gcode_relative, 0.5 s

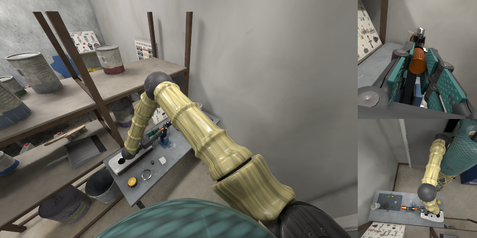R 723 -75 159, 46 -89 1, -88 -46 -7, 21. Base. Head -19 42. Camera 130 -28 801, 70 -24 -67, -32 -95 0

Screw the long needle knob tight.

G91 G1 X0.3 Y-0.4 Z-0.1 A-2.2 B4.3 C-0.1 S34.1
